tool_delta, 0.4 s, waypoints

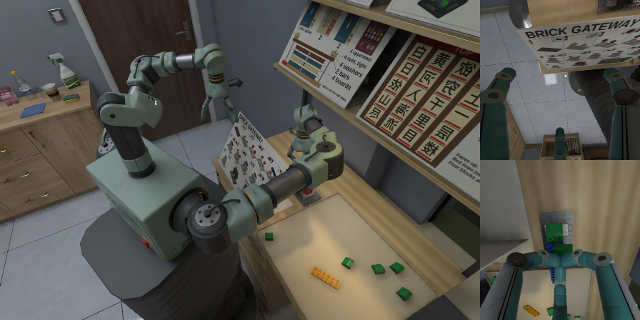R 202 805 793, 0 100 0, 99 0 -14, 0, tips 0 -8 133, 7 4 133, -7 4 134. L -125 608 913, 0 100 0, 76 0 -65, 142, tips 0 82 147, 71 -41 147, -71 -41 147. Base. Camera 944, -5 70 71, 100 8 0

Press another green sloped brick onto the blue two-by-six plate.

R499499515501500500514t500521483i474486474m525485474 L499500500 B500500500
